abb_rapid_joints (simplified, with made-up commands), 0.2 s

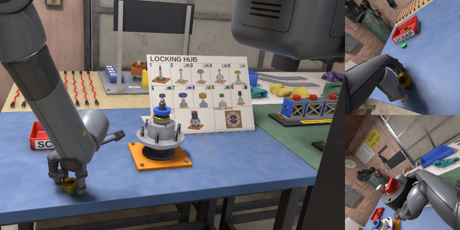R joints -67 62 12 125 12 30 114, 349 -352 345, 41 88 -26, 91 -42 0, 76, tips 9 1 123, 28 92 125, 6 95 125, -17 96 121. L joints 45 67 -117 96 -18 -43 143, 426 321 17, 0 0 -100, -96 -27 0, 62, tips 17 -8 124, 27 -86 124, 6 -86 124, -13 -41 66. Torso joints 908. Base. Camera -294 539 505, 76 -55 -36, -56 -83 8
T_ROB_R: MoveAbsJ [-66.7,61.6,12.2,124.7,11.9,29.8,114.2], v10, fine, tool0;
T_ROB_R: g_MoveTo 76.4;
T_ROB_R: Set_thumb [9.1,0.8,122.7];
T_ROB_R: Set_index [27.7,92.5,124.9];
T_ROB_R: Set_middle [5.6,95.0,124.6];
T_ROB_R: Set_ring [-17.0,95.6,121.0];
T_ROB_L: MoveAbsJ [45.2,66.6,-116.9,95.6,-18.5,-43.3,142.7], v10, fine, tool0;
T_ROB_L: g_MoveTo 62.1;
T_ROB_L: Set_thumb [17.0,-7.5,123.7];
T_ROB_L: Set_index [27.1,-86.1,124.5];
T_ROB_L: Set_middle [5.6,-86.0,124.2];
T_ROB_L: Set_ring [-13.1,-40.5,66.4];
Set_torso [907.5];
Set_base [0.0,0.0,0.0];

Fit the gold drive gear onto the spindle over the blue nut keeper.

T_ROB_R: MoveAbsJ [-67.2,61.4,12.6,125.1,11.8,29.8,114.3], v20, fine, tool0;
T_ROB_R: g_MoveTo 61.6;
T_ROB_R: Set_thumb [18.2,43.1,117.8];
T_ROB_R: Set_index [26.8,68.2,123.9];
T_ROB_R: Set_middle [4.6,82.0,123.7];
T_ROB_R: Set_ring [-15.9,90.5,121.3];
T_ROB_L: MoveAbsJ [45.1,66.7,-116.8,95.6,-18.8,-43.2,142.9], v10, fine, tool0;
T_ROB_L: g_MoveTo 55.8;
T_ROB_L: Set_thumb [17.0,-11.5,123.7];
T_ROB_L: Set_index [26.7,-81.1,124.5];
T_ROB_L: Set_middle [5.6,-82.0,124.2];
T_ROB_L: Set_ring [-13.3,-40.4,65.9];
